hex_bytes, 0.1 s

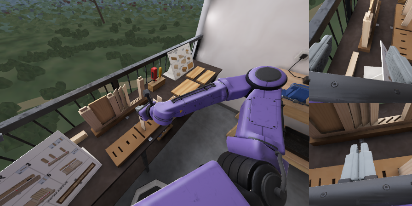R -86 440 361, -59 58 57, 68 -3 73, 5. L -538 305 166, 43 49 76, 82 15 -56, 94. Base. Camera 1483, 0 73 68, 100 0 0

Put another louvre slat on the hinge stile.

8DC81880F7AB7FE857FFF800800800800800800000800800800
